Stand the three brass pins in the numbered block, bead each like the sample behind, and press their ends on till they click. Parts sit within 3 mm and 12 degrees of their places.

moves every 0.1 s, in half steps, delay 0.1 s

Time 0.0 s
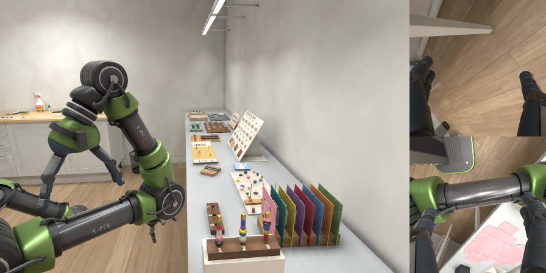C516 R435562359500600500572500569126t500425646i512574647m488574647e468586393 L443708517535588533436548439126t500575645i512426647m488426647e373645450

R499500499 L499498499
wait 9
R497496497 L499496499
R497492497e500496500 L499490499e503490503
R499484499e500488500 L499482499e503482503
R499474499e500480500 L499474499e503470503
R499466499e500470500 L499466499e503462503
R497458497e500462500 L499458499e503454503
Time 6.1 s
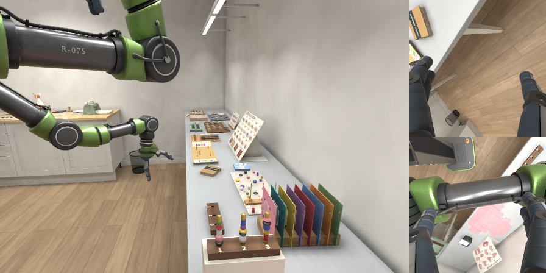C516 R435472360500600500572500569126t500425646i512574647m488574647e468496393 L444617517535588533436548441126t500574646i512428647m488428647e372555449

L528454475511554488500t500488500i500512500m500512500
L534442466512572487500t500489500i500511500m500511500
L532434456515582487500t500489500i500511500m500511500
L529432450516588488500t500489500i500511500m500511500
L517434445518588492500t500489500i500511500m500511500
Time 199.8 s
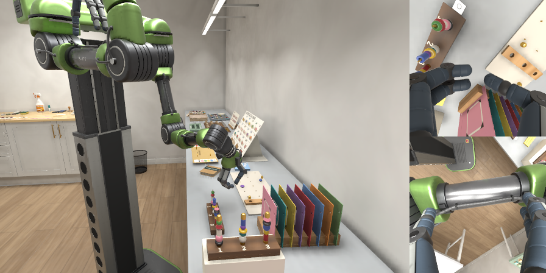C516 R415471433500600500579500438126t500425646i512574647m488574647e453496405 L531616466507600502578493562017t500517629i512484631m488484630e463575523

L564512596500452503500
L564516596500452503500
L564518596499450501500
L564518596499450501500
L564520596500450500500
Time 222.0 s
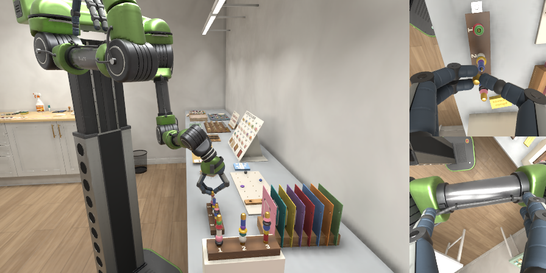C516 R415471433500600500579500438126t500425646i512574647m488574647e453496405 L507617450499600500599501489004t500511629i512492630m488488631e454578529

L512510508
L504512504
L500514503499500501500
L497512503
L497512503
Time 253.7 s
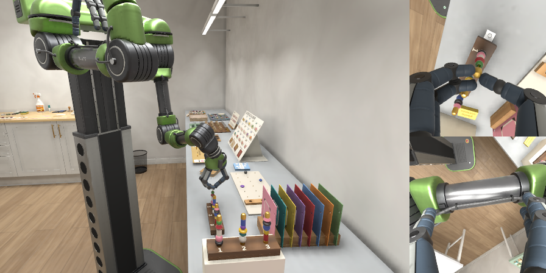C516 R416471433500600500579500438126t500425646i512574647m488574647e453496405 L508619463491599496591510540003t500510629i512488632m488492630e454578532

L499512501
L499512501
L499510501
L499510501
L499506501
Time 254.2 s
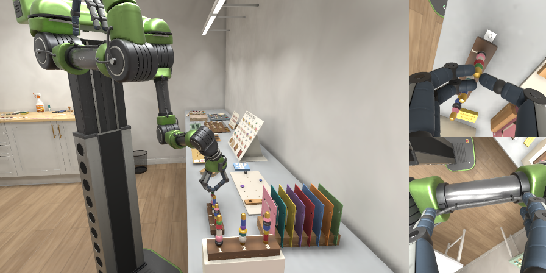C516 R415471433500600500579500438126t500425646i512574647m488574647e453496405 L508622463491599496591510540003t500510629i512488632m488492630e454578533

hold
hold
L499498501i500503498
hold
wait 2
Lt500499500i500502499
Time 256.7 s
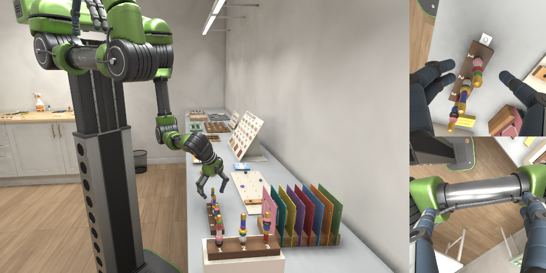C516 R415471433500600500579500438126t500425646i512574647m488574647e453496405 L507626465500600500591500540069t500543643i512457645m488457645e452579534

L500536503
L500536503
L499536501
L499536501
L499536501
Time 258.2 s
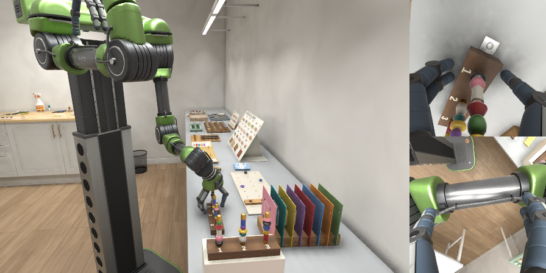C516 R415471433500600500579500438126t500425646i512574647m488574647e453496405 L507641465500600500592500540070t500544645i512457646m488457645e452579535

L497518506
L496522507
L496524507
hold
hold
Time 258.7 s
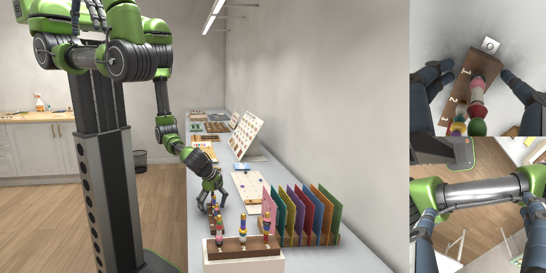C516 R415471433500600500579500438126t500425646i512574647m488574647e453496405 L507642465501600499591500540070t500544645i512457646m488457645e452579535

hold
L496500507
L496474507
L497434506
L497396503
L497374503
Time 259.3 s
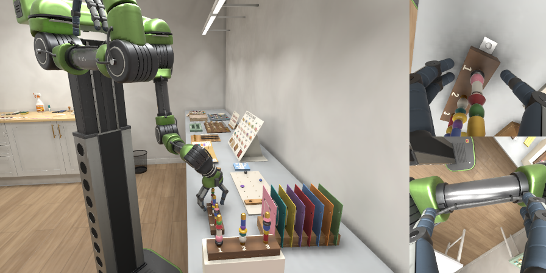C516 R416472433500600500579500438126t500425646i512574647m488574647e453496405 L507633465500600500591500540070t500544645i512457646m488457645e451579535

L496368504
L493368507
L489372515
L476384532
L464398548
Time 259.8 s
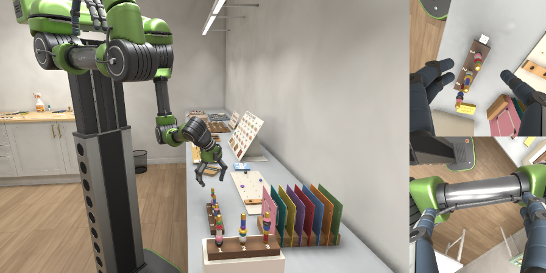C516 R415471433500600500579500438126t500425646i512574647m488574647e453496405 L505606467500600500592500540070t500544645i512457646m488457645e452579534

L460420553
L465440547
L477466531
hold
hold
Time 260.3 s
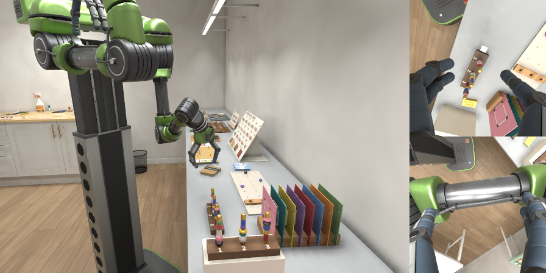C516 R415471433500600500579500438126t500425646i512574647m488574647e453496405 L499594475500600500591500540070t500544645i512457646m488457645e450579537

hold
hold
hold
hold
hold
hold
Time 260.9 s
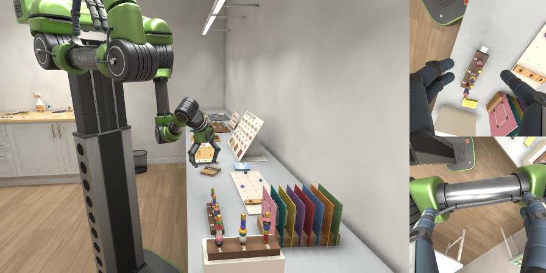C516 R415471433500600500579500438126t500425646i512574647m488574647e453496405 L499594475500600500591500540070t500544645i512457646m488457645e450579537

hold
hold
hold
hold
hold
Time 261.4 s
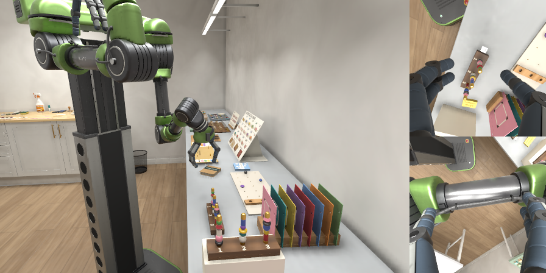C516 R416471433500600500579500438126t500425646i512574647m488574647e453496405 L499594475500600500591500540070t500544645i512457646m488457645e450579537

hold
hold
hold
hold
hold
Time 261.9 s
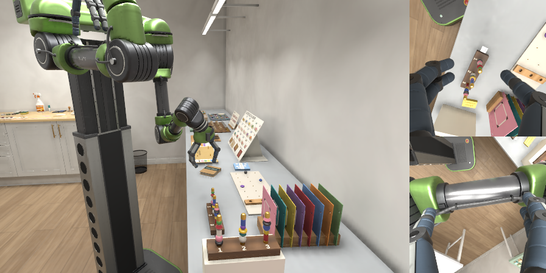C516 R415471433500600500579500438126t500425646i512574647m488574647e453496405 L499594475500600500591500540070t500544645i512457646m488457645e450579537

done
